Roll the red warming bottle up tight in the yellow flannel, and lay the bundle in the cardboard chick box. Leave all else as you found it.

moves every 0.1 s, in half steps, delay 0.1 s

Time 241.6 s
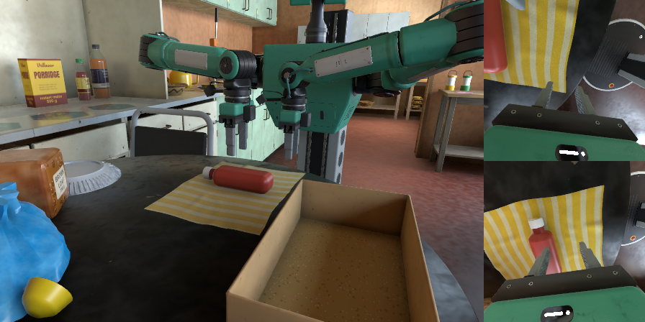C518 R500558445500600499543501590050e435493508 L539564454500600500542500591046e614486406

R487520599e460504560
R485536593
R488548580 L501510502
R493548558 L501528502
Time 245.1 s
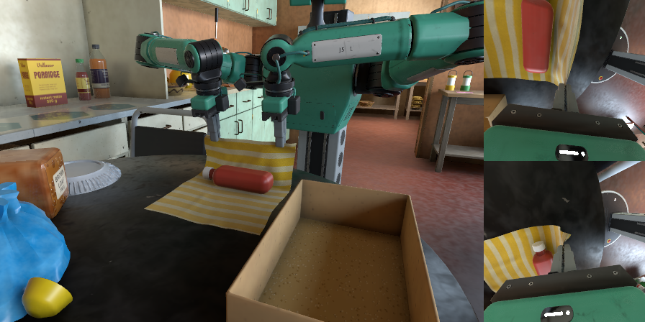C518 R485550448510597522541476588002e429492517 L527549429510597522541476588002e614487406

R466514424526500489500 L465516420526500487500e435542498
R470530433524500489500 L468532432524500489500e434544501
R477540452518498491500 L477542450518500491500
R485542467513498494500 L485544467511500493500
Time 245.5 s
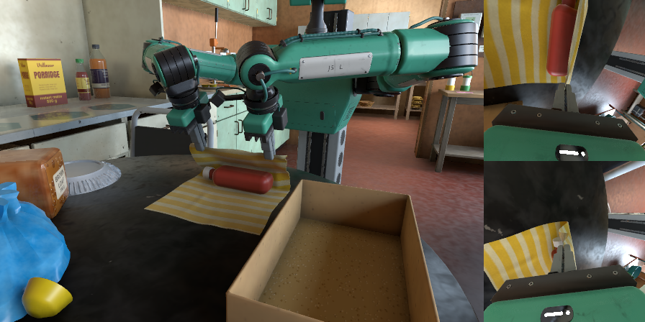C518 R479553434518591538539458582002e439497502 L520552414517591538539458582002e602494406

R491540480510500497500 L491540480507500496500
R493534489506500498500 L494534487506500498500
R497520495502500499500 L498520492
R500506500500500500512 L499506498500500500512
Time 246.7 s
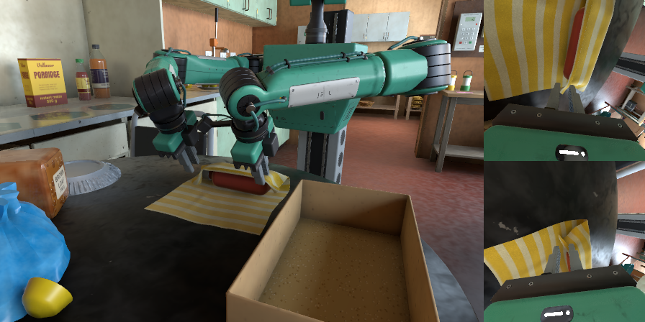C518 R473562423521587544537451579018e449505492 L515562403520587545537451579018e592503407

R474510432476500512500 L469510438476500511500e468498511
R475516436469500514508 L473516443469500514509e483496505
R475516436465500516500 L473516443465500516500e493494504
R475516436463500516508 L471514444465500516507e493494504
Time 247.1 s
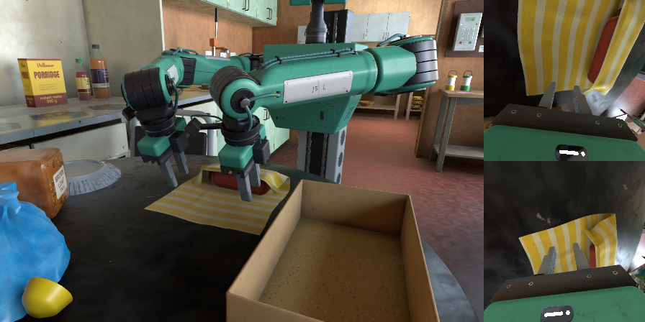C518 R468564410515594532540465585035e456505486 L509564391514594531540466585036e586501409

R477516438465500517500 L471514446467500515500
R479512444469500514503 L475512451469500514503
R484510455474500511500 L480508462474500513500
R488506470482500509500 L487504474482500509500
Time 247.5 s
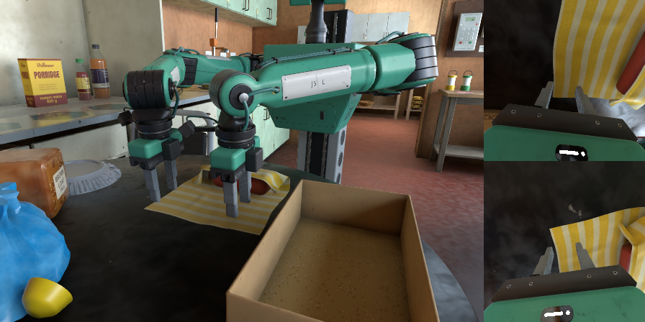C518 R462568395503600506542493590046e457505485 L502568378503600506542493590046e586500409

R494502487 L494502487
L499500496496500501500
R501498502498500501500 L501498502
hold
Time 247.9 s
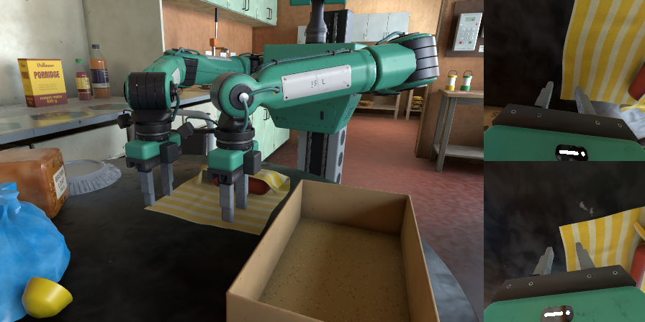C518 R461569392500600501542499591046e458505485 L501569375500600500543500591046e586500409

hold
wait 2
R501498504
R500498506 L501500504
hold
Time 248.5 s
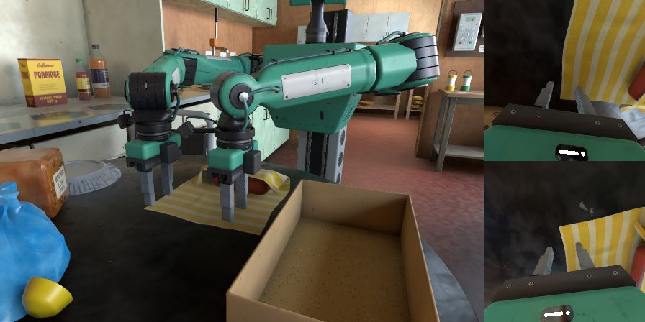C518 R461569392500600500542500591046e457505485 L501569375500600500542500591046e587500409

hold
hold
R501514504 L504512499
R501530504 L508528498
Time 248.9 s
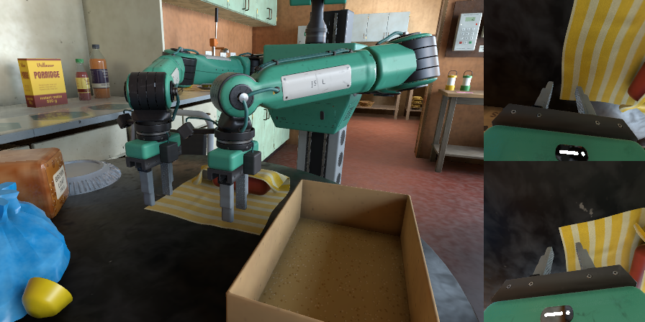C518 R461569392500600500542500591046e457505486 L501569375500600500542500591046e587500409

R499536504 L511536495
R502530506 L512532497
R506518513 L513520509e506506498
R510508522500500500460 L512506522500500500460
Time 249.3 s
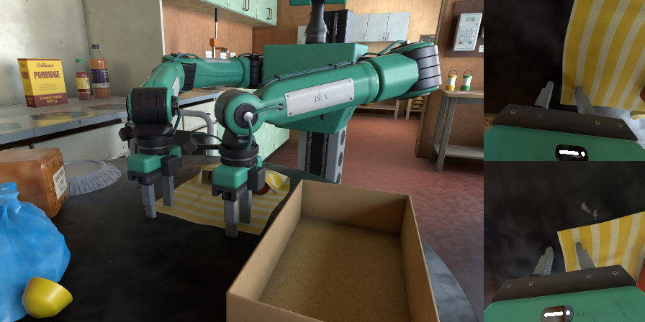C518 R461576393500600500542500591046e456508486 L503576375500600500542500591045e588504408

R512508528500500500460 L511504526500500500460
R509508527500500500460 L511504524500500500460
R504508515500500500490 L506504515500500500490
L503504505500500500495
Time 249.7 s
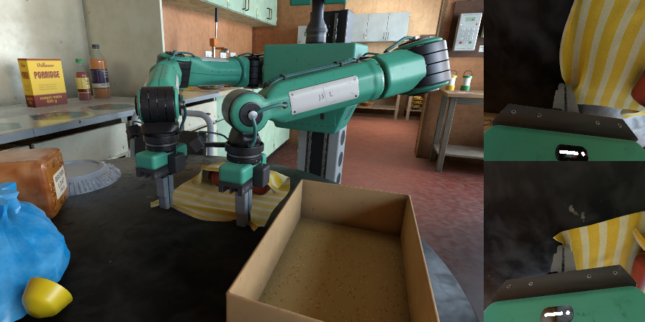C518 R463576397500600500542500591002e452507489 L505576379500600500543500590002e591502407

R501508504500500500495
hold
hold
hold
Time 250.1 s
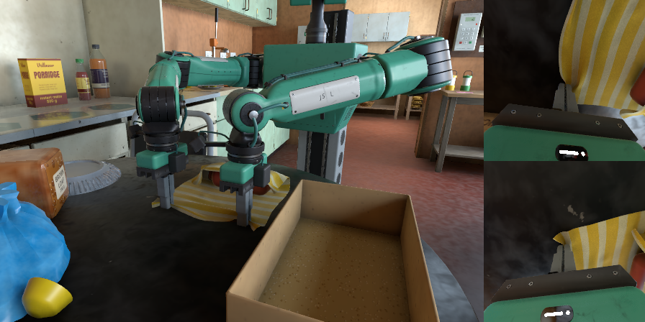C518 R463576398500600500542500591002e451507490 L505576380499600500542500591002e592502407

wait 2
R502490508499500502500 L502486506498500501500
R504470514495500503500 L505466511494500502500
R506436521489500505500 L509436520489500505500
R513414532487500506500 L514414529487500506500e531446500
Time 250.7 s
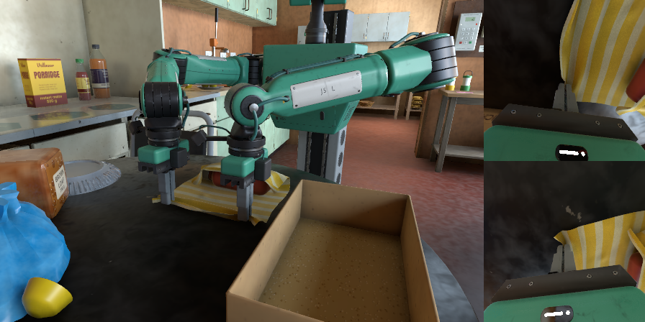C518 R464572399498600497542503591002e449505492 L505572381498600497543503590002e594500407

R519408540481500507500e461436548 L519410540481500507500e540436504
R522414550476500511500 L523416548476500511500e549434506
R527422561473500513500 L528426559473500513500
R530432568471500514500 L530434567471500514500
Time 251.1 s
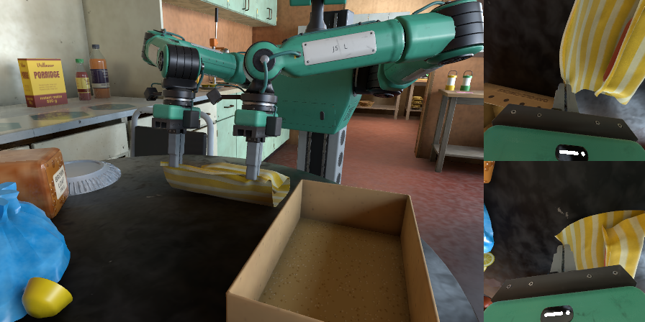C518 R468554408491598482541520589002e440491503 L510554390491598482542520589002e604487407

R532450572471500514500 L533450570468500513500
R532464574469500514500 L531464570468500513500
R534478574469500514500 L532480572469500514500
R534490576467500515500 L533492572469498514500e513472511
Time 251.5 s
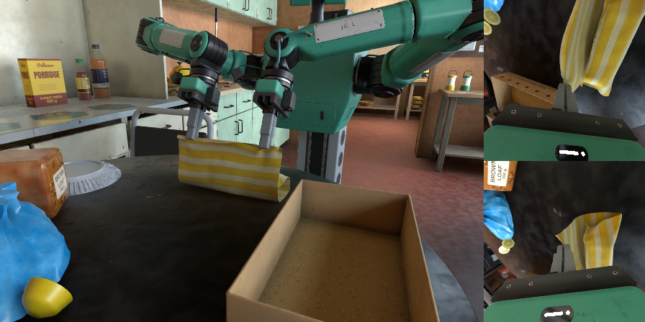C518 R475544424481590460538544581002e432481518 L516544404481590460538545581002e615476409

R534504574467500515500 L533502570467498515500
R531516570467500515500 L531512568466500513500
R529528563469500514500 L528528561468500513500
R525538555471502514500 L524538554470500512500
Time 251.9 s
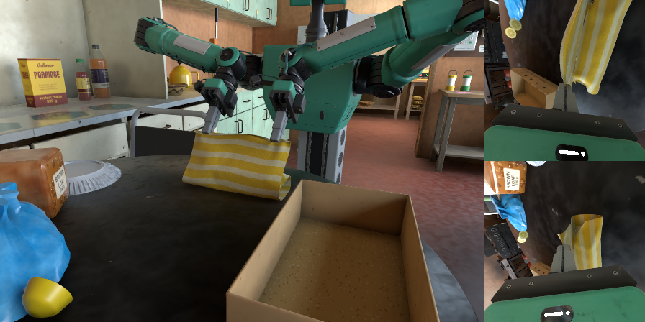C518 R481545437473576442532564569002e427480527 L523545418472577442532564569002e616471411

R519542542476502511500 L519540542476500511500
R514542531484500508500 L515540533482500509500
R513546526487500507500e502536477 L513546526487500506500e449530495
R512548522489500505500e504538476 L511548520489500505500e450534497
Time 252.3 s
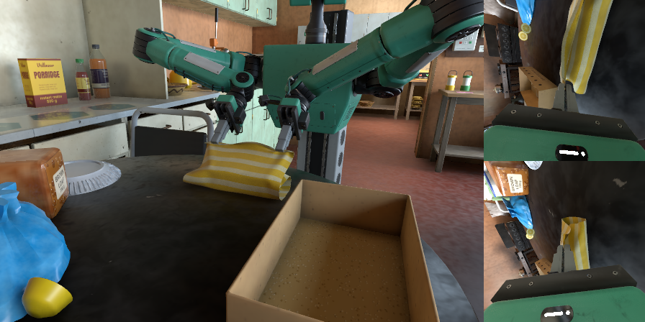C518 R486555447467562429526579556002e426488525 L527555427466561429526579556002e605476410

R508544516491500504500 L508544516491500504500
R506536513493500504500 L506536513493498504500
R504520509 L504520509496498501500
R503506505498500501515 L503506503498500501515
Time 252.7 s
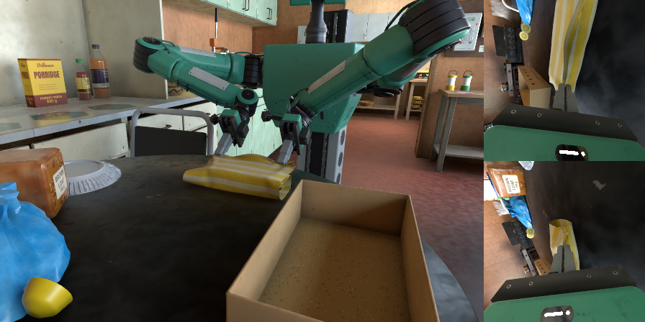C518 R487564450465556425524583551002e426496520 L528564430464556425523583551002e596483410

hold
L502498501
hold
R501496502 L501496504
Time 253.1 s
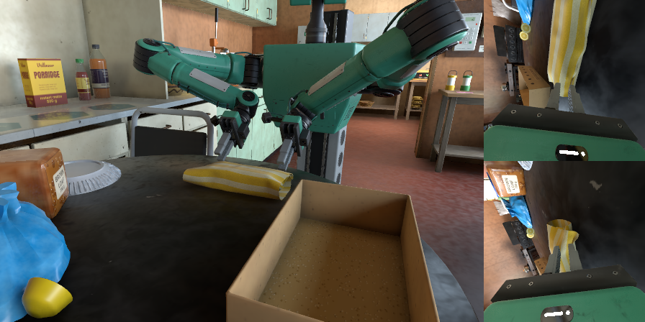C518 R488564450465556425524583550017e427497520 L529564431464556425523583550017e595484410

R505486511 L506484513
R506474521502500499506 L509472520501500498512
R492470531510500497500 L509468518511500495500
R474472536519500493509 L507472511522500490517
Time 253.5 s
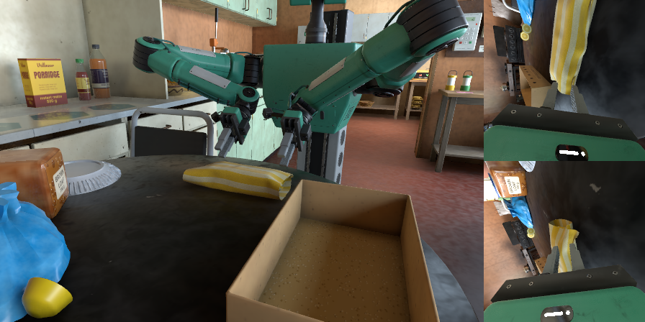C518 R488561452465556425524583551022e426495521 L530561433465556425524583551027e595482410

R460478537526500489500e470458589 L503478503529500486500e556470500
R451480536529500486508e472460598 L500480500531500486516
R446482537531502486500e475468600 L499482498533500485500
R446482537533500485508e480476596 L498482499535500484515
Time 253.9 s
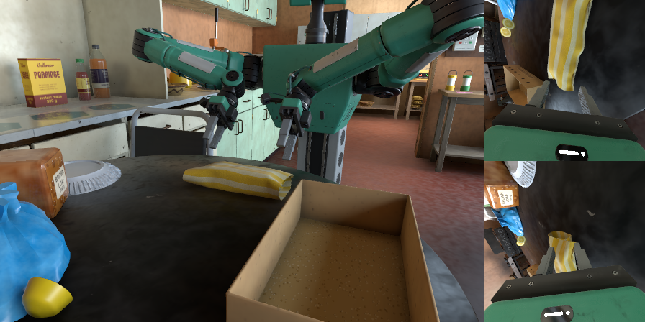C518 R480557460470571436529571564039e421487538 L530556434471572437531569565060e606476410

R446482537533500485500e486482588 L491484498535500484500
R446482537531500486509e490490579 L484486496533500485511
R446482537531500486500e495496566 L469488494533500485500
R448482537531500486507e496498555 L452490490533500485511
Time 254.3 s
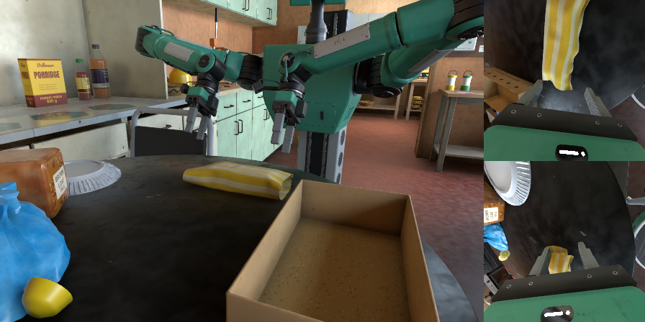C518 R467553469480588457537548580056e418483558 L527553433482590461538543581086e613475410

R451482536529500486500 L435494488533500485500
R457484532528500488503 L426500486533500485509
R465486526522500490500 L424500487532500487500
R478490518515502494500 L429500488530500488504
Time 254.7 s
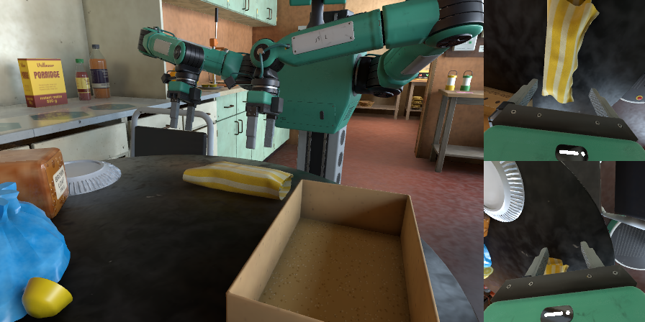C518 R457549476489597476541526588066e417483568 L513552430493599485542517589106e604479409

R490494509508502498500 L448500491522500490500
L465500495515500494500
L485498498
hold
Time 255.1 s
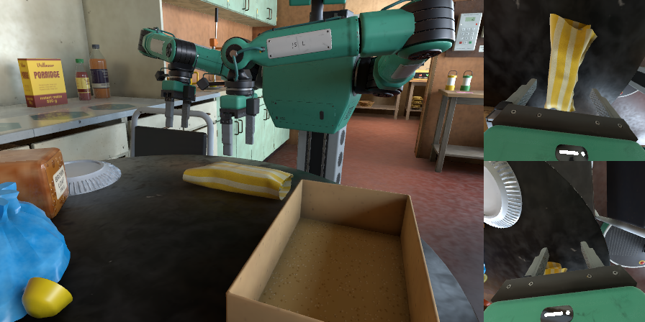C518 R454549478491598481542521589066e417484570 L502552428500600500543500590110e592485410

L502498499
R502498501
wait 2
L504498499
R504498499
